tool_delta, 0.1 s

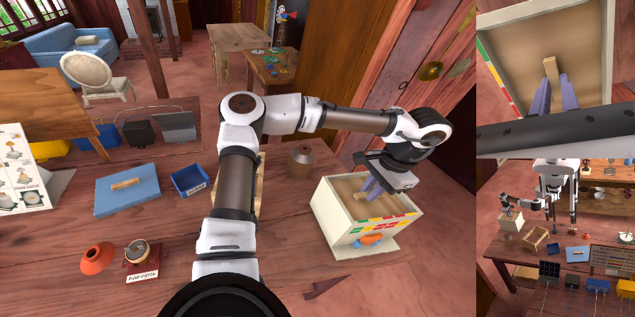R 369 444 311, 0 100 0, -15 0 99, 16. Base. Camera 599, 0 70 71, 100 0 0

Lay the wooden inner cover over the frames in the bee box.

R500500502500500500521 B500500500
